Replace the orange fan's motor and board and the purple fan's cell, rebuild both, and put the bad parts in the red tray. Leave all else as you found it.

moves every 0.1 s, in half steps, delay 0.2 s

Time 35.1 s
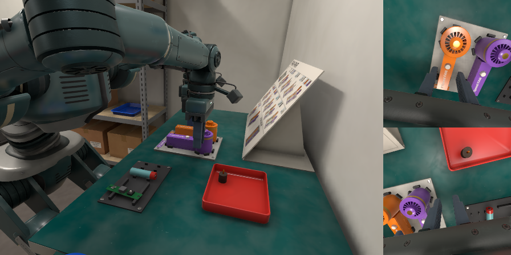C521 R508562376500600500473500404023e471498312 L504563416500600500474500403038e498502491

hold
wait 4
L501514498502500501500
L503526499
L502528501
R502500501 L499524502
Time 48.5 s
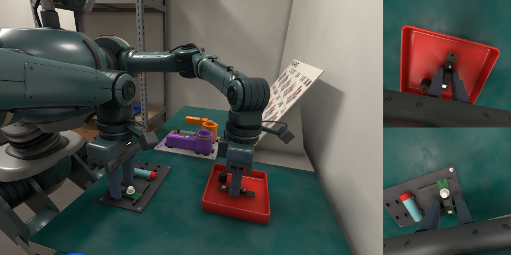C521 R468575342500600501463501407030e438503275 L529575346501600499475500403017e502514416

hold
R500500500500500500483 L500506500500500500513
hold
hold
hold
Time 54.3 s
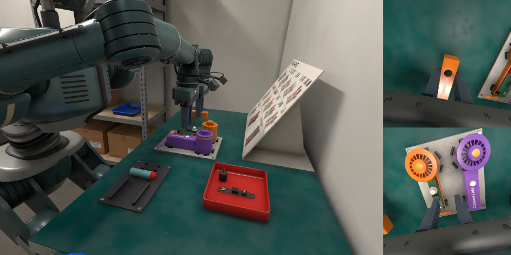C521 R498562407500600500473500404030e476496333 L511564449500600501474501403025e478510515

R471500393 L482492417
R471502393 L482500417e552472441
R472504396 L483504420e548470436
R471508401 L484504428
R477512417e454504430 L488506445
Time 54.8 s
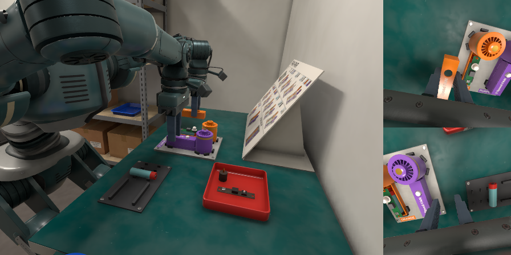C521 R490561378500600501473501404030e466495305 L506560428499600501474501404025e492502499

R484516444 L492508464
R491512470 L496508481
R496506488
hold
hold
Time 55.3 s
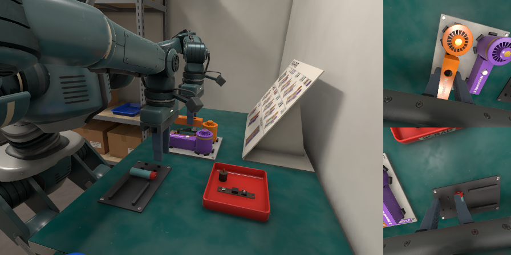C521 R485564362500600500473501404030e458497293 L504562417500600500474500403025e497501491

hold
L503506499
L503514499499502497500
L503522499
L500526500
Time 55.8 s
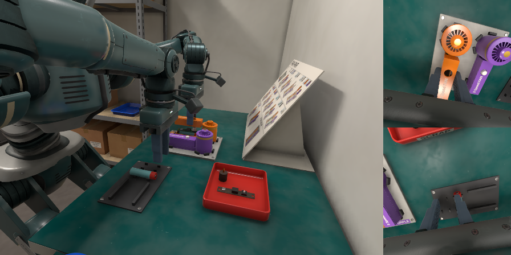C521 R485564362500600500473500404030e459497293 L504563417500600500474500404025e497501491

L500528500
L500526500
L500524500
L500522500
L500524500
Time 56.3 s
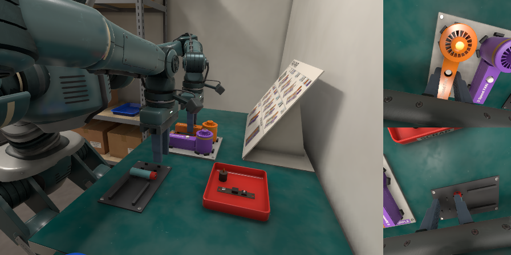C521 R485564362500600500473500404030e459497293 L505570417501600500473500404025e498505491

L499528502
L499530502
L499528502
L501512503
L501498503
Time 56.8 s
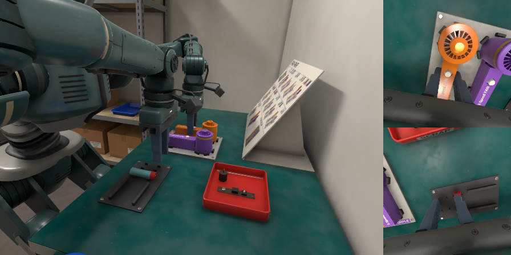C521 R485564362500600500473500404030e459497293 L505570416502600500473500404025e499505491

L501496503
hold
hold
hold
L500500500500500500500
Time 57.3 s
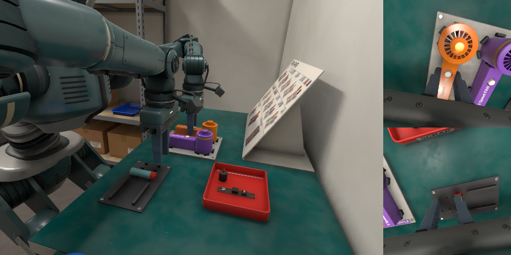C521 R485564362500600500473500404030e458497293 L505570416501600500473500404025e498505491

hold
hold
hold
L500500500500500500513
hold
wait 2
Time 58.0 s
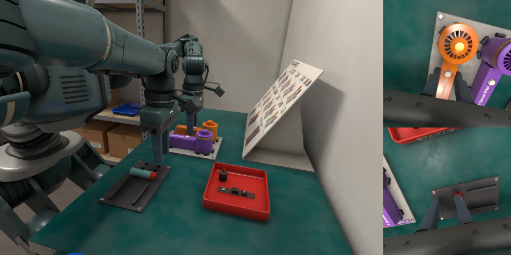C521 R485564362500600500473500404030e459497293 L505570416501600500473500404037e499505491

L500498500
L499484502
L500466500502500501500
L496460483
L491464459
L483478434499498502500
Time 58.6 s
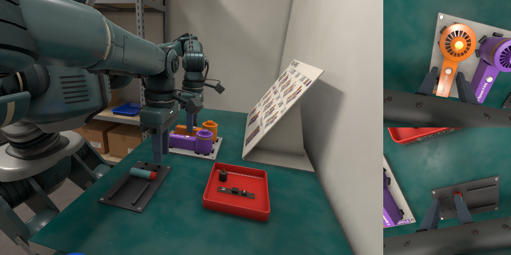C521 R485564362500600500473500404030e459497293 L504565416501600501473501404038e499502490

L477494417
L482508429e525488428
L487514454
L494510480
hold
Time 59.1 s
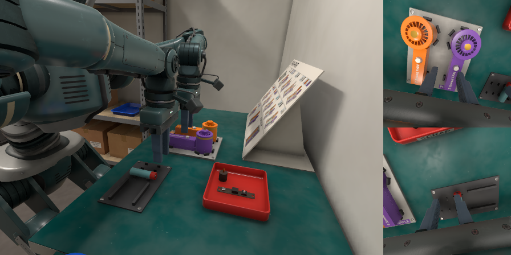C521 R485564362500600500473500404030e459497293 L500563399500600501474501404038e505499472

hold
L500514500
L498526499
L498528499
L500524500
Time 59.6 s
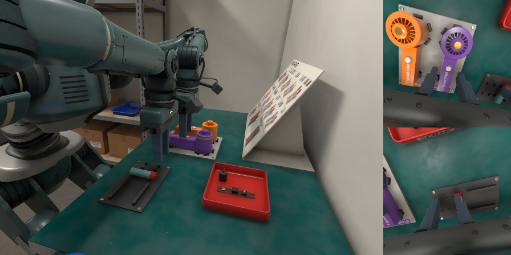C521 R485564362500600500473500404030e459497293 L499565397500600500474500404038e506500471

L500516500
L500510500
hold
L500502500
L500500500499500502478
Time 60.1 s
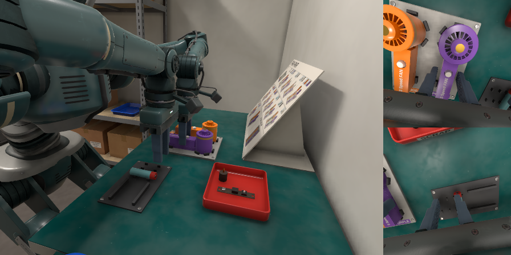C521 R485564362500600500473500404030e459497293 L499570397500600500474500404038e506502471

hold
L500500500500500500500
hold
hold
hold
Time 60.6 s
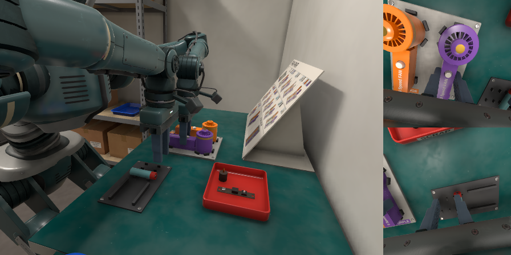C521 R485564362500600500473500404030e459497293 L499570397500600500474500404025e506503471

hold
L500498500499500497500
hold
L499496502499500494500
L499494502498500492500
L499492502498500492500
L497490501497500493500
L497490501497500493500
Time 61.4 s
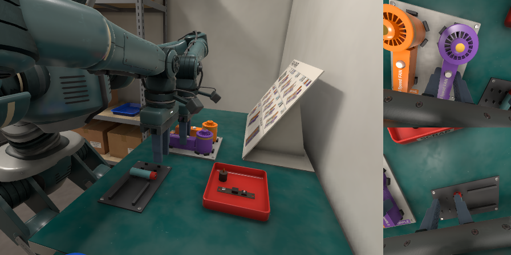C521 R486564362500600500473500404030e459497293 L500570397503600499474500403025e506502471

R500500500 L500492500499500494500
L503490499502500504500
L503480499504500512500
L500470500502500511500
L497466501
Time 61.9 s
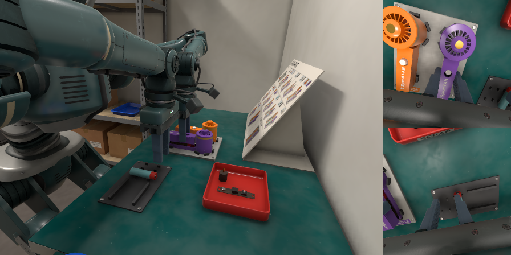C521 R485564362500600500473500404030e459497293 L499567397502600500474500404025e506501472

L496478502
hold
hold
hold
R503494509 L503484507e493486507
R508490522 L507468519
